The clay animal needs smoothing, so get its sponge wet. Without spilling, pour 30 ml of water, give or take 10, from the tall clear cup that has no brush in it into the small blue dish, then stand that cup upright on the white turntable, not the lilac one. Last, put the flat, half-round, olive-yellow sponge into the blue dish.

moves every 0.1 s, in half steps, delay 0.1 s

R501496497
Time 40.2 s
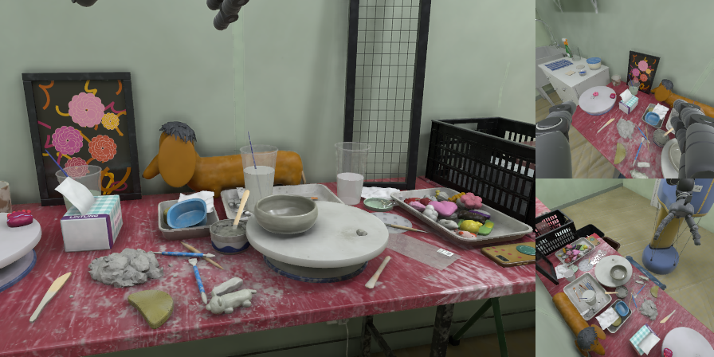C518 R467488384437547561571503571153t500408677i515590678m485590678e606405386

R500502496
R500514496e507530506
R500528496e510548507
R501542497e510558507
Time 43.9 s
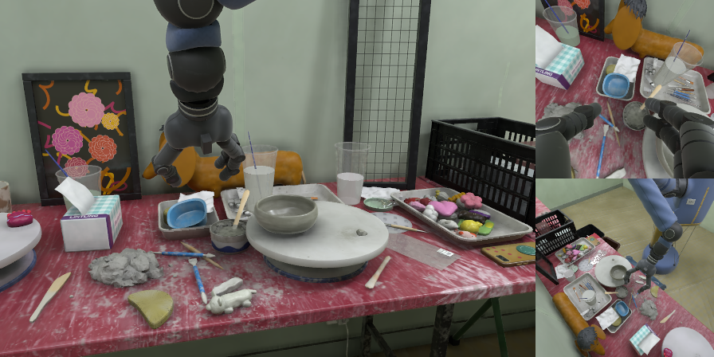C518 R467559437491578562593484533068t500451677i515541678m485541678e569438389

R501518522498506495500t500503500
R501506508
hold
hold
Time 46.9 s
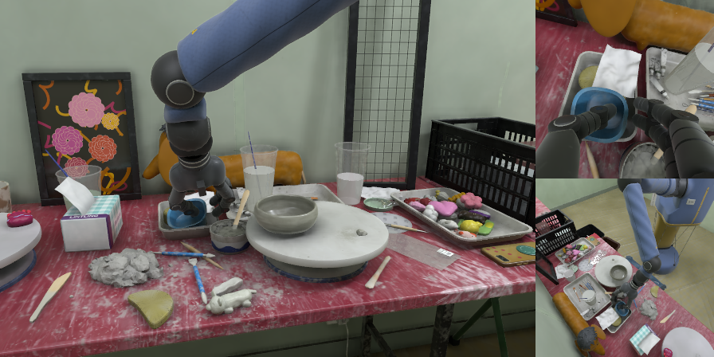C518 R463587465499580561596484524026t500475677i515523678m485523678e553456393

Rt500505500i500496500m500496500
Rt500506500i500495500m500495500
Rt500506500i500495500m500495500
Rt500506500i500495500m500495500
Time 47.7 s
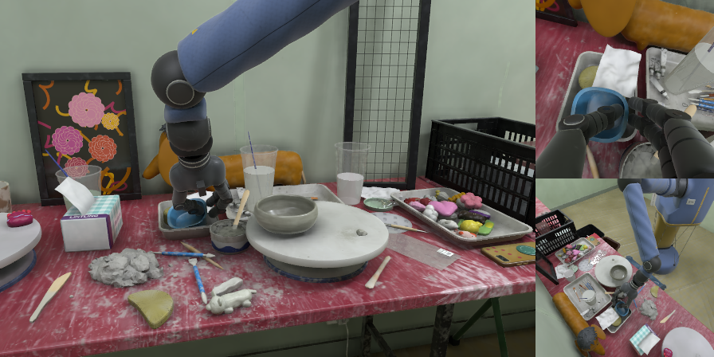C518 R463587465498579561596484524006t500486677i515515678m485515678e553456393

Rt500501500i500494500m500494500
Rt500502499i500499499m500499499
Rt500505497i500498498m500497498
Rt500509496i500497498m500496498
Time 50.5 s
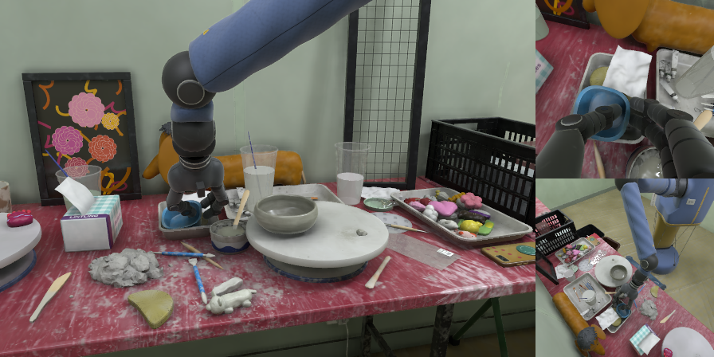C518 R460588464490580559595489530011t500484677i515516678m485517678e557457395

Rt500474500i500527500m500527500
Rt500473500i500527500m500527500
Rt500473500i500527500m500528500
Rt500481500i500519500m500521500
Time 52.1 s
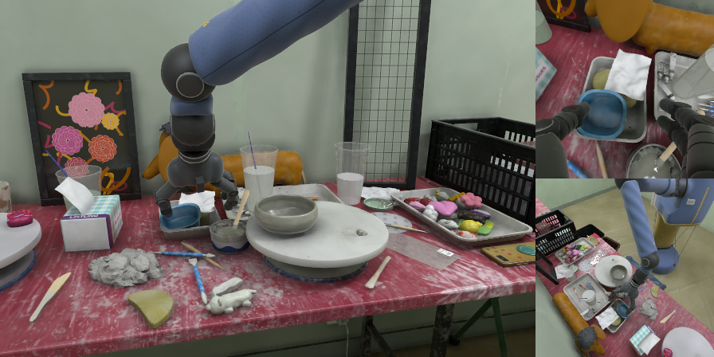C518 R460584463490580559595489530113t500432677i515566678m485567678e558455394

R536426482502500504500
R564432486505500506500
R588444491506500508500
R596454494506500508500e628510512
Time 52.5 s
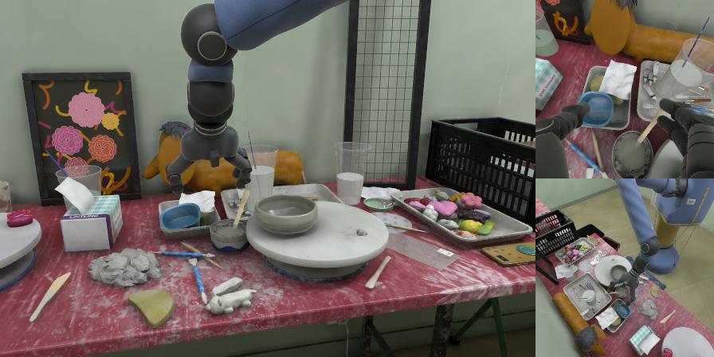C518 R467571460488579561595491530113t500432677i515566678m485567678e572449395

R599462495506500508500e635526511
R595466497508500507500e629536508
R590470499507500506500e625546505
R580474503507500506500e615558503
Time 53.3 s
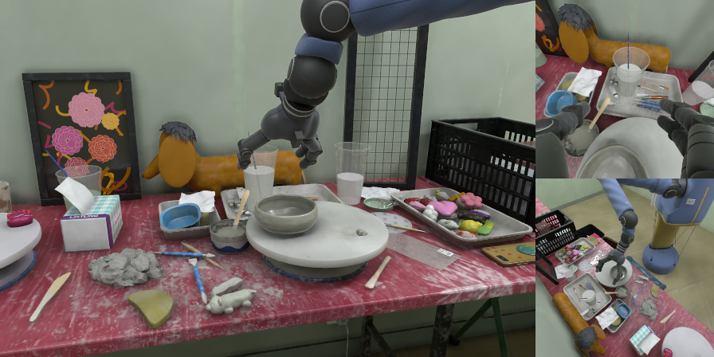C518 R503558462480572567595499530113t500432677i515566678m485567678e625465397

R544492511505500502500e565582497
R541492508e558604498
R535494508503502503500e546616499
R530498508505502502500e537630499
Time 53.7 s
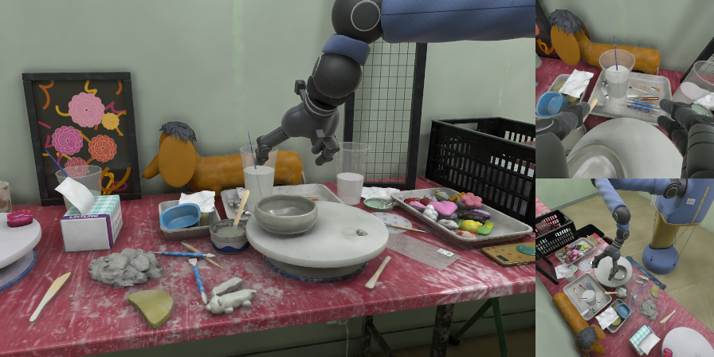C518 R512557464478570568595500531113t500432677i515566678m485567678e639483397

R528496509e525638493
R528498509504500500500e521630488
R530496508
R535498508504502500500e520590482
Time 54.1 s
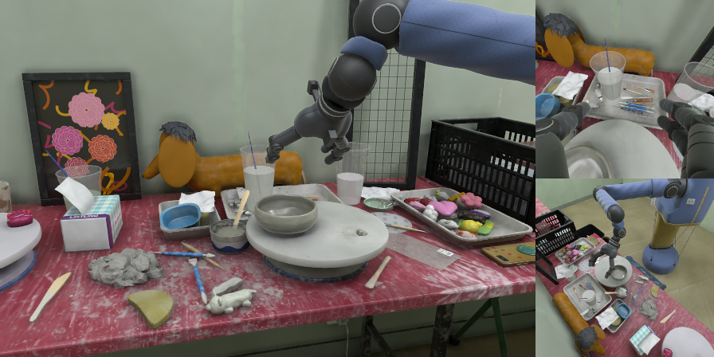C518 R519558467477568570595500531113t500432677i515566678m485567678e645511395

R543498518507502501500e525592473
R558504526508502503500e537602461
R570506534508502503500
R579508539510502502500
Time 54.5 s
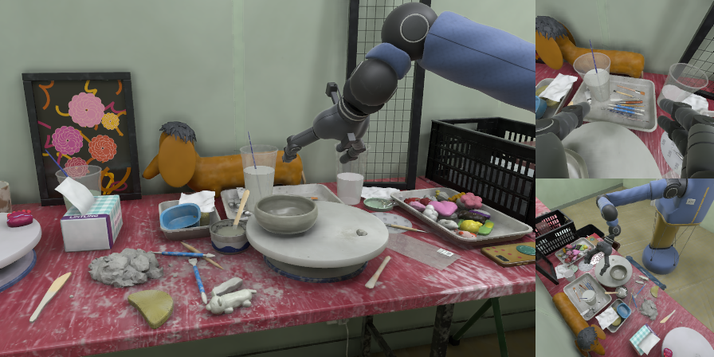C518 R527558471476565572595501531113t500432677i515566678m485567678e651530390

R585510543512502501500
R591512546512502501500
R591510546512502503500
R585510543511502504500
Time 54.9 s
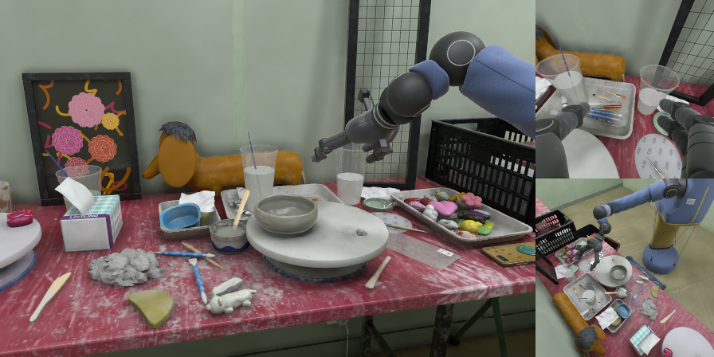C518 R547561482475560576595500531113t500432677i515566678m485567678e658554378

R572506533510502502500e541546444
R553504524509500500500e550504460
R533500516507500501500e553470476
R516496506e534472489
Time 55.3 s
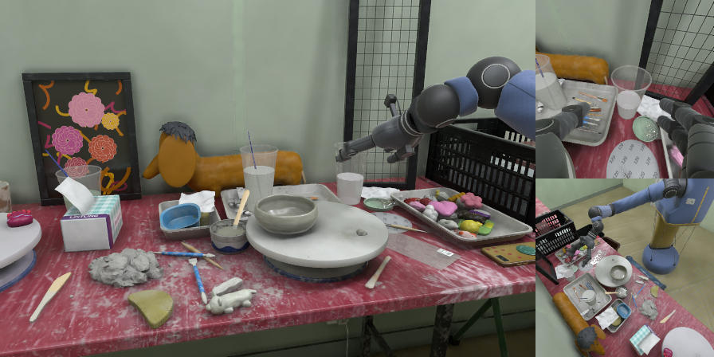C518 R561564489475556579595500531113t500432677i515566678m485567678e667563367

R504496500
hold
hold
R488492488498500501500t500505500i500497500m500496500e509474509
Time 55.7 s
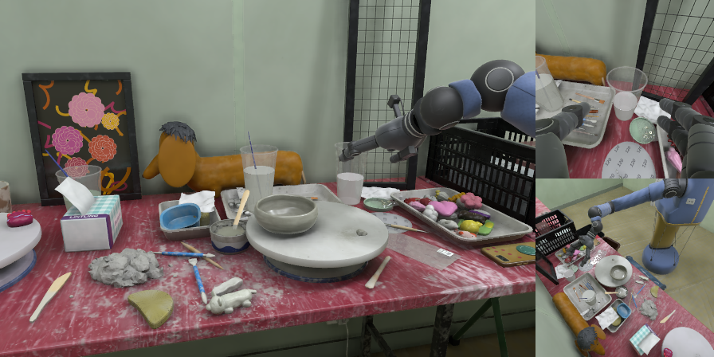C518 R562564490475555580595500530113t500432677i515566678m485567678e671559366

R477486478497500499500t500513500i500489500m500487500e512444521
R459480464495500498500i500488500m500487500e497442532
R444478453492500497500i500488500m500487500
R427476445490500498500t500504500i500488500m500488500
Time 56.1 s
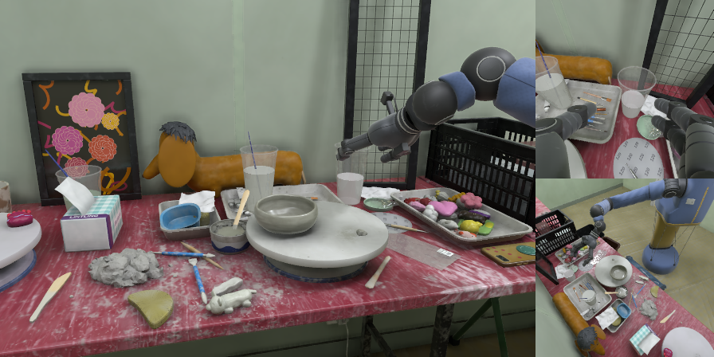C518 R555562485475557578595500530090t500443677i515556678m485555678e672551370

R418474440488500497500t500503500i500488500m500488500
R412476441488500497500t500505500i500488500m500488500
R410480446489500496500t500509500i500488500m500488500
R409486454489500496500t500511500i500488500m500488500
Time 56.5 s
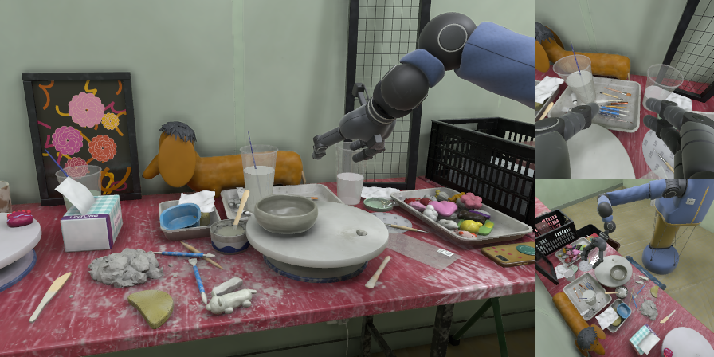C518 R538558473476562575595501530071t500448677i515542678m485541678e663534382

R408490456489500496500t500512500i500488500m500488500
R410496462489500496500t500512500i500487500m500488500
R413498467490498498500t500512500i500489500m500490500
R413498469491498500500t500513500i500494500m500495500
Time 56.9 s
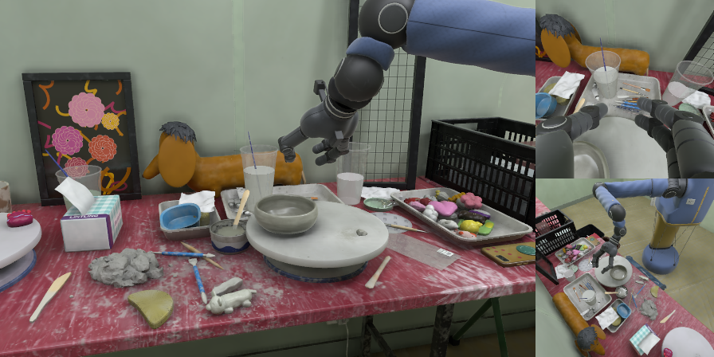C518 R518557464479568571596500529041t500463677i515527678m485526678e647506394

R414500471493500499500t500512500i500496500m500497500
R411502472492500497500t500508498i500492498m500493499
R406506472492498497500t500504500i500499500m500499500
R405510475492498497500t500507498i500495499m500496499e395428510
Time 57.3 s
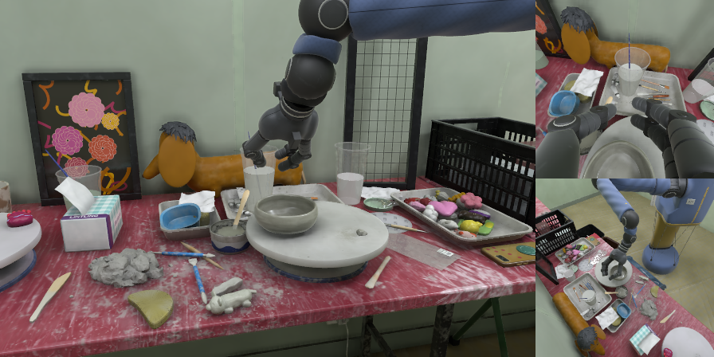C518 R499558458480571567596499529021t500476676i515519678m485519677e627480400

R406518481491496495500t500501501i500503501m500502501e385444508
R405526488490496493500e379454504
R404534495490496492500e375464500
R408542500490494492500t500499500e378476496
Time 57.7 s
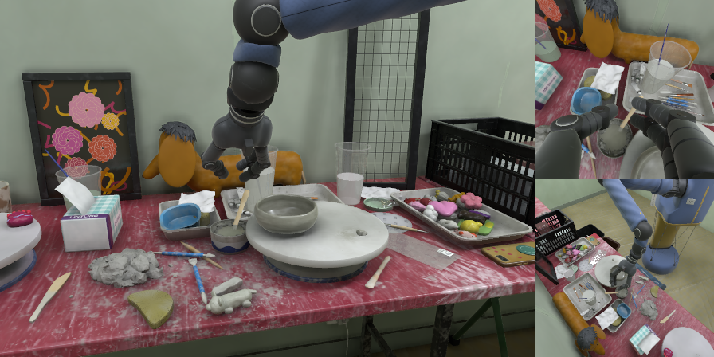C518 R479564455482576562595497531020t500478677i515521678m485520678e600464401

R420540503491494491500m500501500e387480492
R436532505495496494500e399476486
R456522505496496495500e423476484
R474512501e451488489
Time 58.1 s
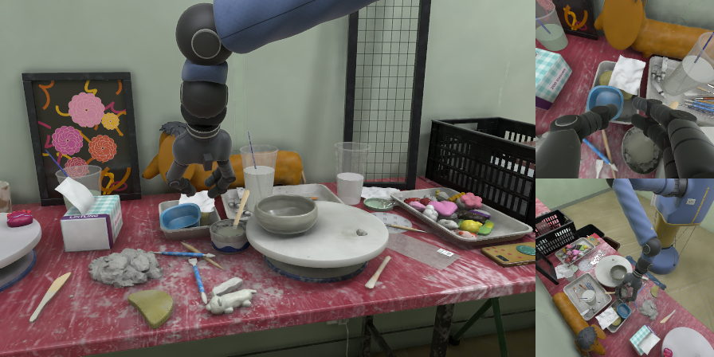C518 R462573456486581558594492534022t500477677i515521678m485521678e575458398

R489502500e479502496
Re492508501
R502496499500500500500
hold
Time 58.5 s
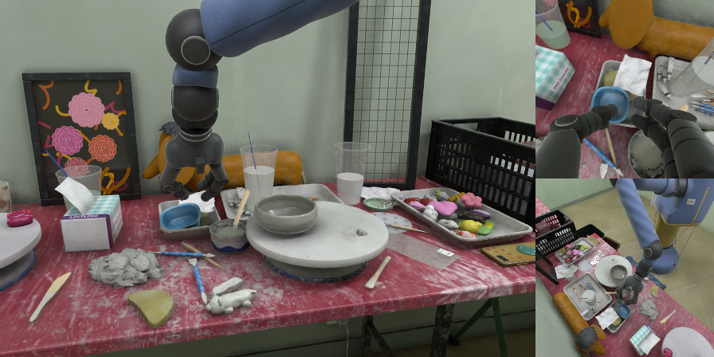C518 R460574457486581557594492535022t500477677i515521678m485521678e569455397

R501498497
R500504504497498499500
R499514513494496496500
R499526522491496495500
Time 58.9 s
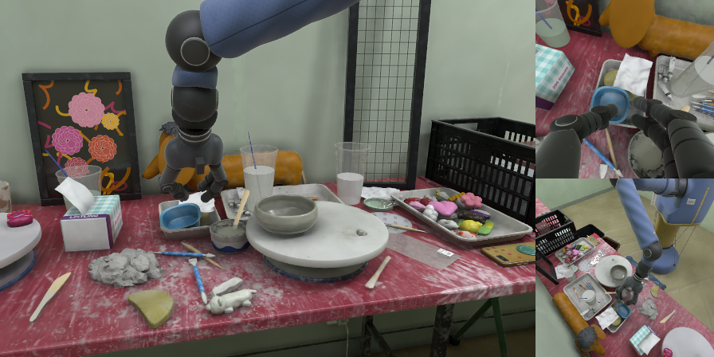C518 R459576457486582555593492536022t500477677i515521678m485521678e569456397

R498534525491496495500
R499534522494498496500
R501530517497498497500e483528506
R502524510e490528507
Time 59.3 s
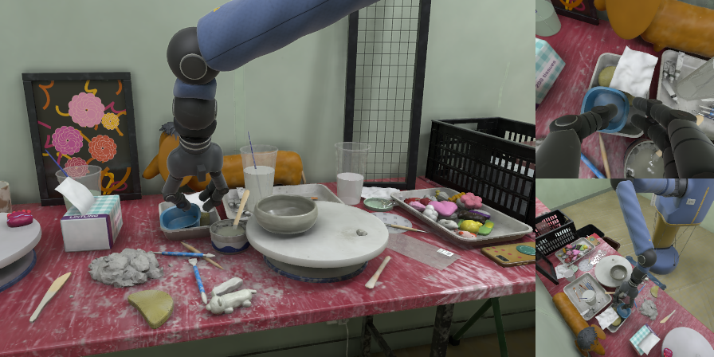C518 R459583462488585551592490538022t500477677i515521678m485521678e565459397

R503522507
R502518505
R503514503
R503504501
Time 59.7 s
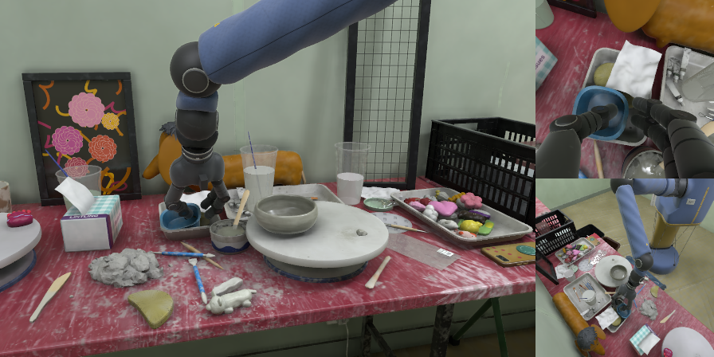C518 R459588465488586550592490539022t500477677i515521678m485521678e563462398

hold
hold
hold
Rt500505500i500494500m500494500
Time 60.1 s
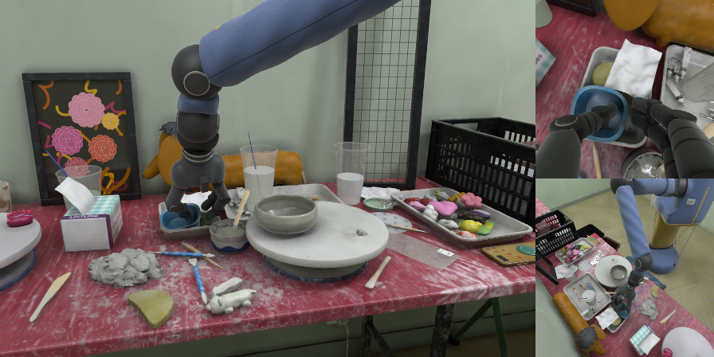C518 R460590465488586550592490539022t500477677i515521678m485521678e563463398

hold
Rt500505500i500494500m500494500
Rt500505500i500494500m500494500
Rt500505500i500494500m500494500
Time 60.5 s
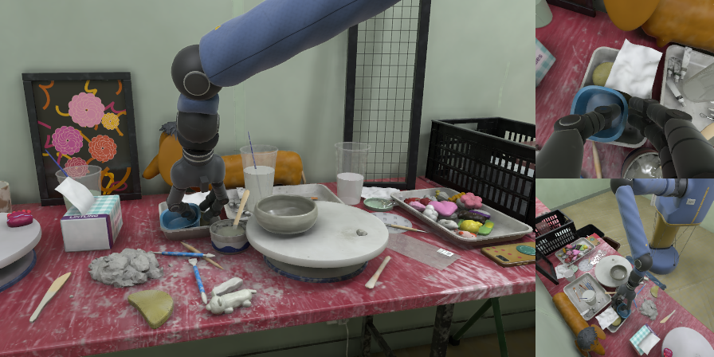C518 R460590465488586550592490539012t500482677i515516678m485516678e563463398

Rt500505500i500494500m500494500
Rt500505500i500494500m500494500
Rt500505500
Rt500502499i500498499m500498499
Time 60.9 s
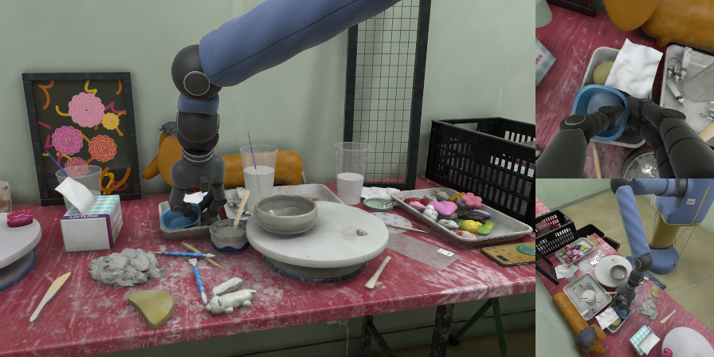C518 R460590465488586550592490539000t500488677i515509679m485510679e563463398

Rt500504497i500496497m500496497
Rt500507496i500494496m500494496
Ri500495497m500494497
Ri500495498
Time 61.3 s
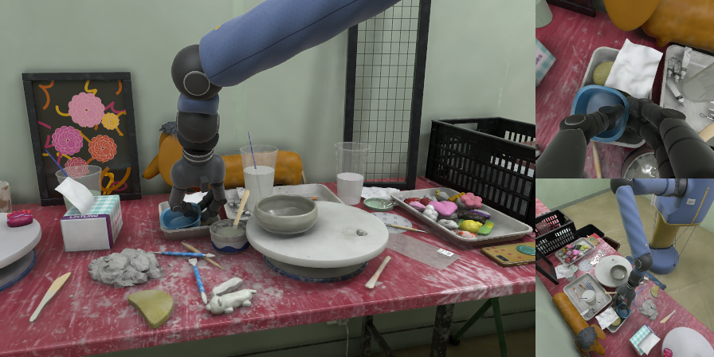C518 R460590465488586550592490539000t500489676i515508677m485509678e563463398

hold
hold
R498488496503502497500
R497482493506504493500
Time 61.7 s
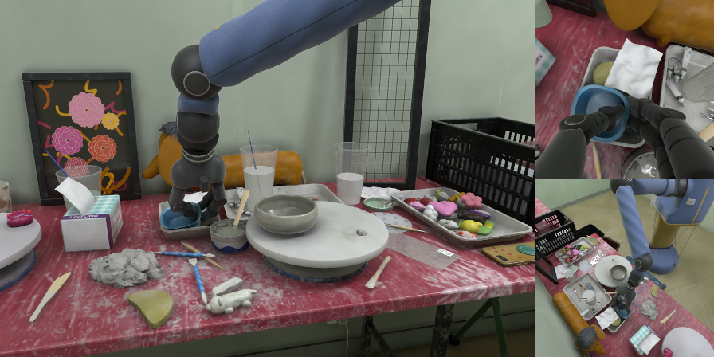C518 R460590465488586550592490539000t500489676i515508678m485509678e563463398

R497478493508504490500
R501482493509504487500
R505488496509504487500
R507494497508504488500
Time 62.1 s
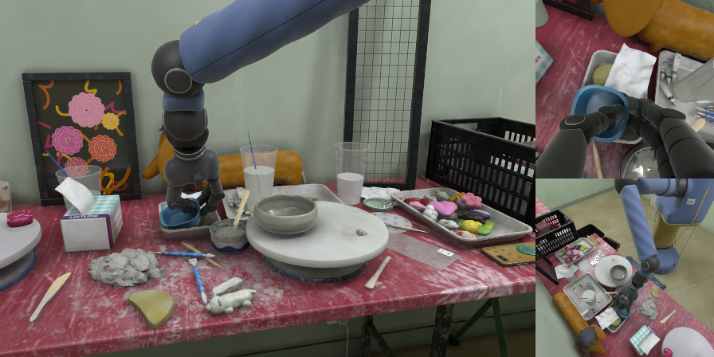C518 R459586464495584555592482536000t500489676i515508678m485509678e556460395

R508500499505502491500
R505502498504502494500
R504504498
R501502497
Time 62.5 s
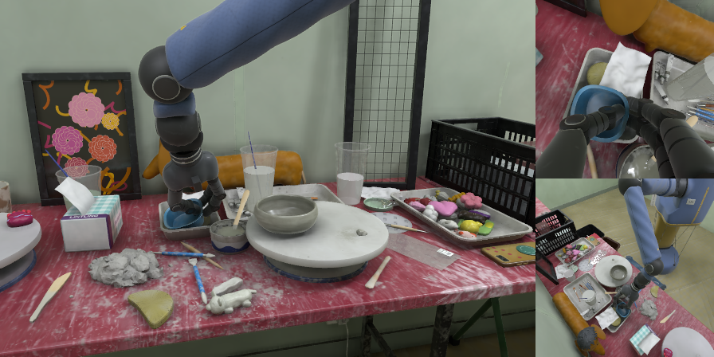C518 R461587464502581558591475533000t500489676i515508678m485509678e551459394

R501500497
hold
hold
hold
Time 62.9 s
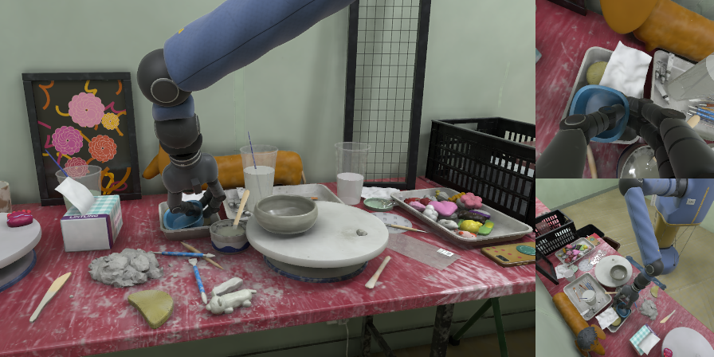C518 R461588464502581558591474532000t500489676i515508678m485508678e550460393

Rt500503499i500498499m500497499
Rt500501500i500499500m500499500
Rt500498500i500502500m500502500
Rt500497500i500503500m500503500
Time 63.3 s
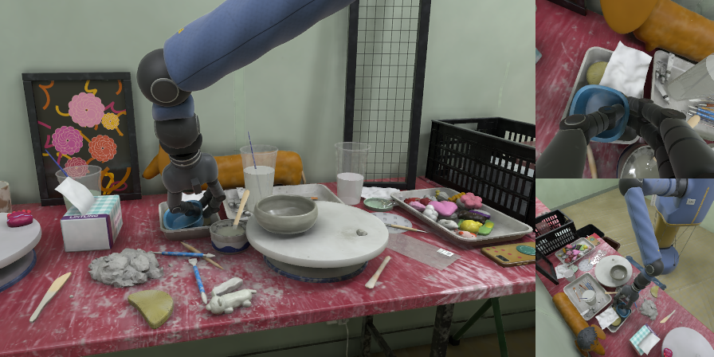C518 R461588464502581558591474533000t500488676i515509678m485509678e550460393

Rt500496500i500504500m500504500
Rt500492500i500509500m500509500
Rt500494500
Ri500506500
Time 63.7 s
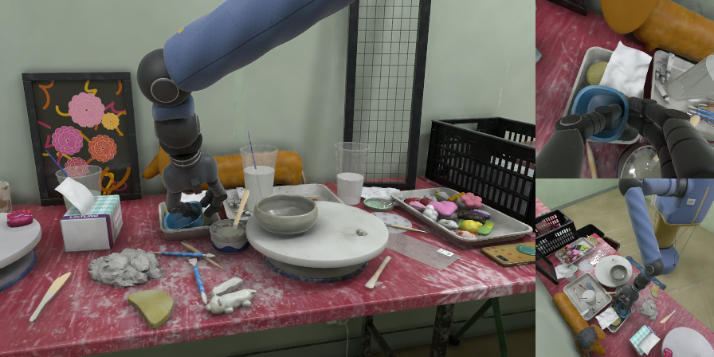C518 R461588464502581558591474532008t500483676i515513678m485514678e550460393

hold
hold
hold
hold
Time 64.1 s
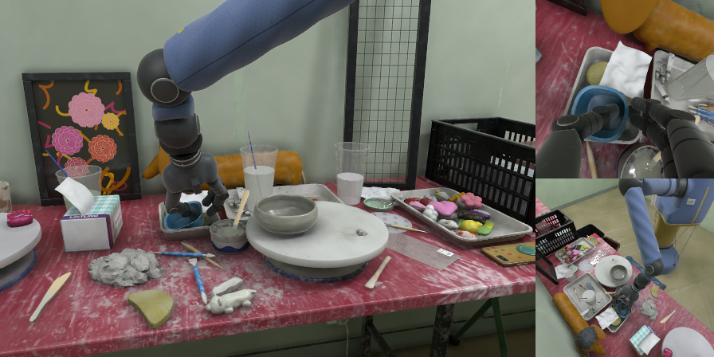C518 R461588464502581558591474532017t500480676i515519678m485519678e550460393

R498482495t500491500i500509500m500509500
R492466488t500483500i500517500m500517500e500500500
R486446480t500476500i500524500m500524500e500488496
R492432473501500502500t500474500i500526500m500526500
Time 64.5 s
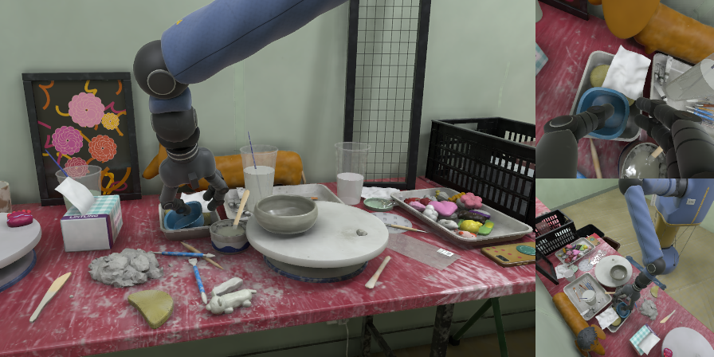C518 R460583463502581558591474533041t500467677i515531678m485531678e550458393

R517420466503500507500t500474500i500527500m500527500
R556422464505502511500t500479500i500522500m500522500
R583430469505504515500e627482519
R594442479506504517500e641502522
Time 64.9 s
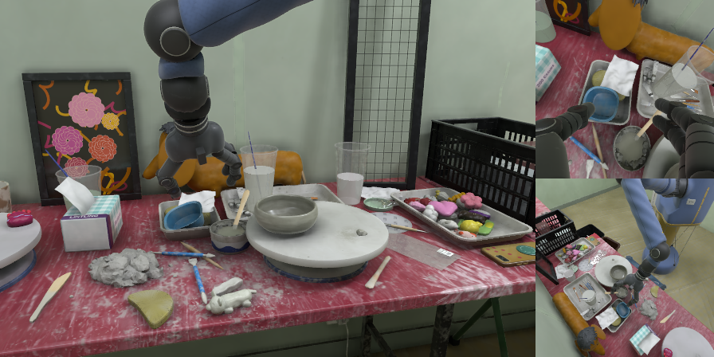C518 R466568456497580560593479532102t500437677i515561679m485561679e562450393

R604456492507502515500e650518520
R607468504508502514500e650536516
R603478515508502512500e644552512
R601484520507502510500e640570509
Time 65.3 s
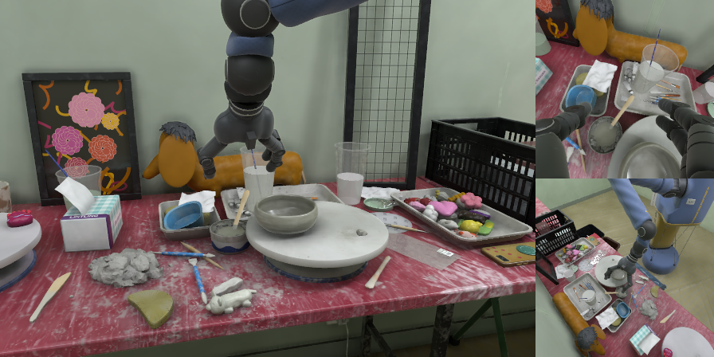C518 R485560456490576564595488530108t500434677i515564678m485564678e594452397

R591486521507502510500
R581490518506504508500
R573490515506504508500
R564492515505502506500
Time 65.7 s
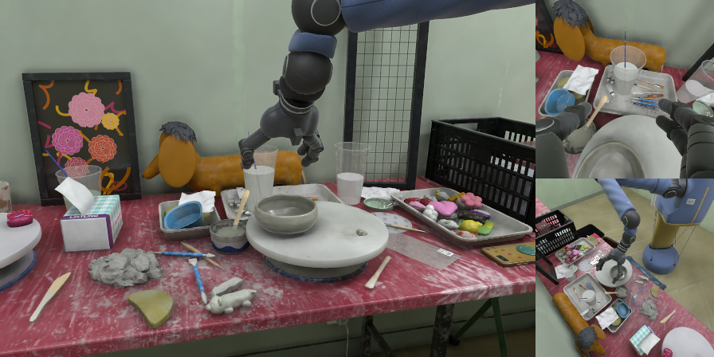C518 R506557461484572567596495528108t500434677i515564678m485564678e623468399

R555494515506500504500
R551496516506502504500
R549498515506502504500
R551500516506502504500e548646480
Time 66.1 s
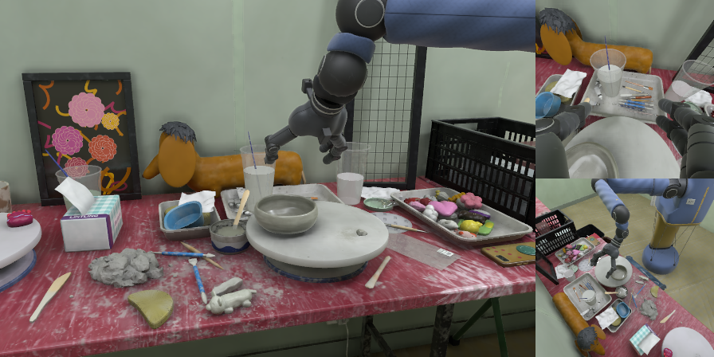C518 R517557465482570569596498528108t500434677i515564678m485564678e640492397

R557502520506502504500e549636471
R563504522506502504500e550616464
R566504525508502503500e558598458
R571508531511502504500e560602449
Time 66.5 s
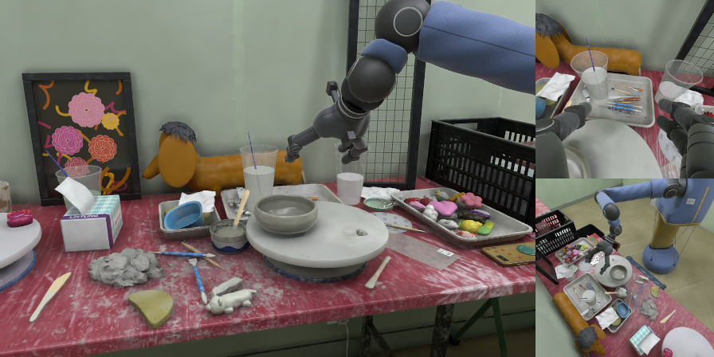C518 R530558470479567572596500527108t500434677i515564678m485564678e651520392

R579512539512502503500e558614439
R589518545512502503500e553628428
R589520547512500503500e552620421
R584522545512500503500e549600423
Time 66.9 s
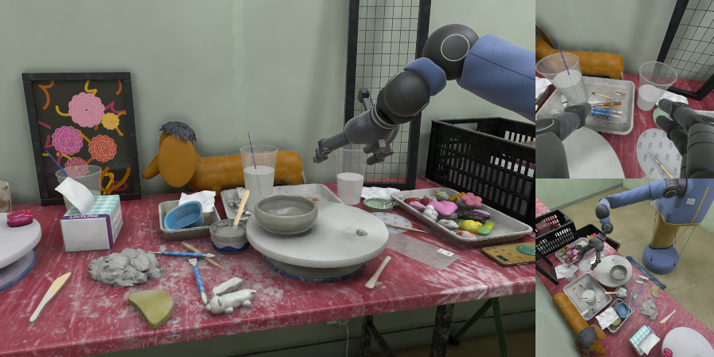C518 R547562479478561576596500527108t500434677i515564678m485564678e662542380

R572518538512502503500e542574433
R554510526510502502500e539534451
R534506517507500501500e540496471
R518500510e528486485
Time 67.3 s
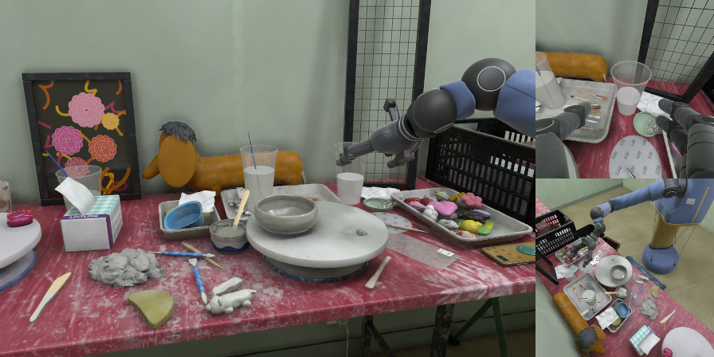C518 R561566487478556580596500527108t500434677i515564678m485564678e671556368

Re512496492
R501496497
hold
Rt500506500i500498500m500498500
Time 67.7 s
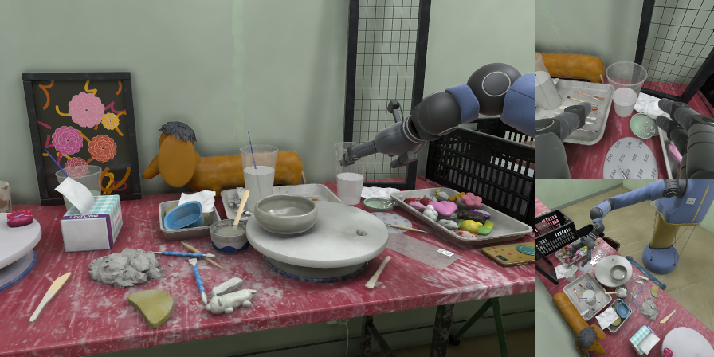C518 R562567488477555580596500527108t500434677i515564678m485564678e675554366

R497502503i500496500m500496500e505492502
R495510513i500496500m500496500e507480506
R492522526i500496500m500496500e509464511
R491532537i500499500m500499500e503460516
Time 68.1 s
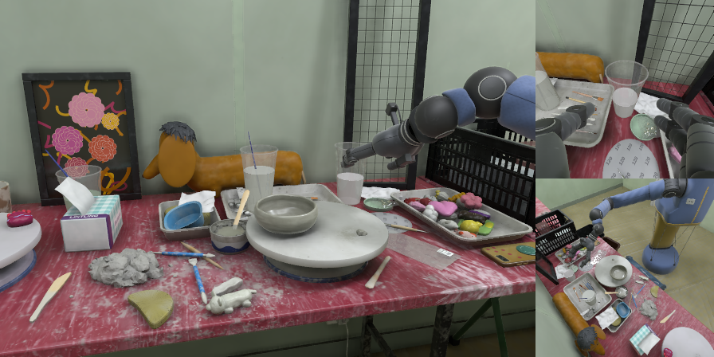C518 R561569491477555581596500527099t500440677i515561678m485561678e675552367

R487538543503500501500t500498500i500499500m500499500e501448522
R487540548t500499500i500499500m500499500e494444527
R487540548t500503500i500496500m500496500e485454529
R488534547t500501500i500499500m500499500
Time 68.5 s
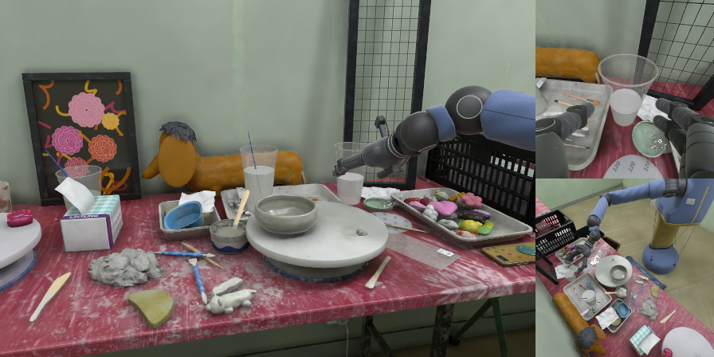C518 R558578501478554581596500527098t500439677i515560678m485560678e675541371

R490528540t500504500i500497500m500497500
R492522532t500499500i500501500m500501500
R493514523t500499500
R495508518i500501500m500501500
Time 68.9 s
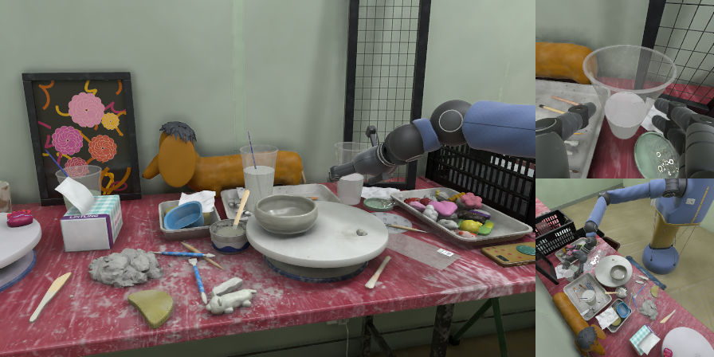C518 R556584509478554581596500527094t500441677i515557678m485557678e671535376

R498502510
hold
hold
hold
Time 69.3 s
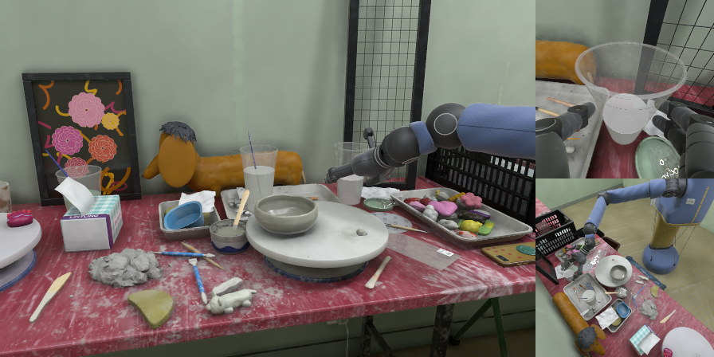C518 R555586511477554581596500527096t500440677i515558678m485558678e669534378

hold
Rt500505500i500495500m500495500
hold
Ri500495500
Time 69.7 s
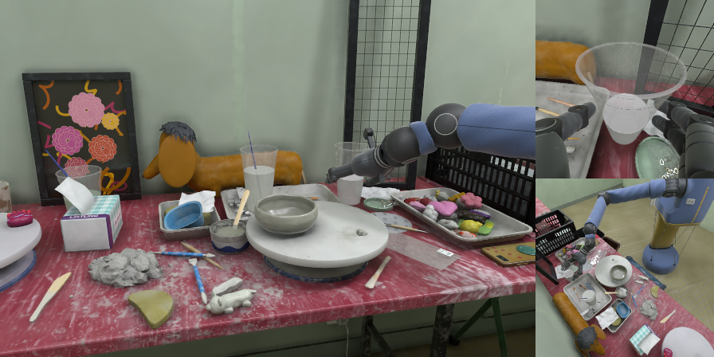C518 R555586511477554581596500527091t500443677i515556678m485556678e669534378

Rt500502500i500495500m500495500
Rt500504500i500495500m500495500
Rt500504500i500495500m500495500
Rt500504500i500495500m500495500
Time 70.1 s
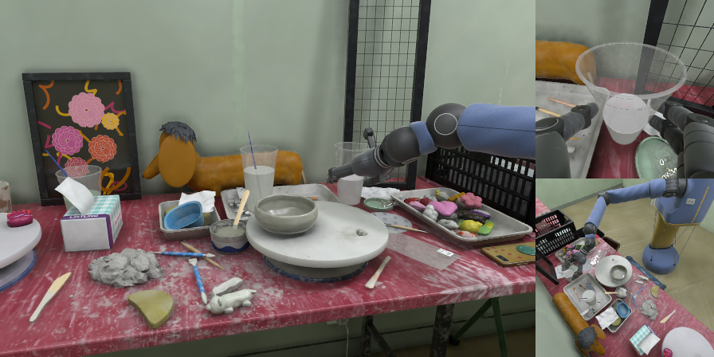C518 R555586511477554581596500527083t500446677i515551678m485551678e669534378

Rt500505500i500495500m500495500
Rt500505500i500495500m500495500
Rt500505500i500500499m500495500
Rt500505500i500501500m500495500
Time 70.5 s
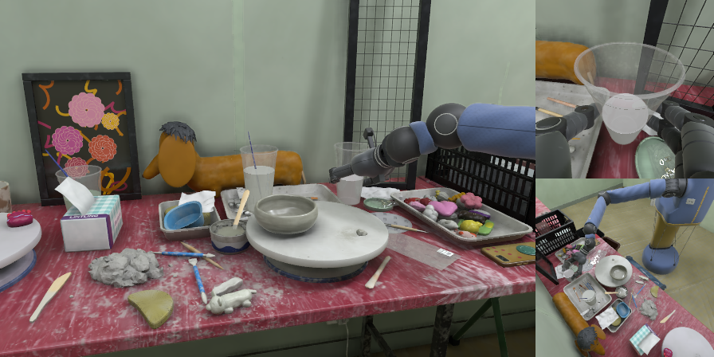C518 R555586511477554581596500527071t500452677i515546678m485545678e669534378

Rt500501500i500498500m500499500
Rt500504499i500495500m500497499
R501496497500502500500t500508499i500493500m500494499
Rt500509499i500493499m500493499
